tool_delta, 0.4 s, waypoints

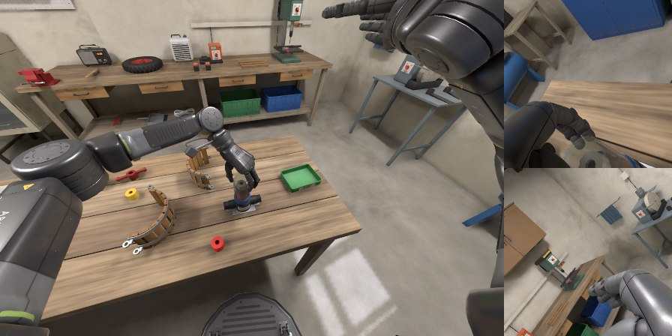R 182 18 423, -55 10 83, 83 -3 55, 96, tips 15 -12 123, 21 106 124, 4 106 125, -13 107 122, -28 104 102. L -36 441 359, 0 100 0, -89 0 46, 58, tips 15 -10 124, 24 -83 125, 7 -83 126, -10 -40 66, -21 -39 60. Base. Head -4 42. Camera 584, 0 72 70, 100 0 0

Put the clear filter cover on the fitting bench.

R500501500500500500500 L499499500500499611501t500500500i500500500r500500499l501500499 B500500500
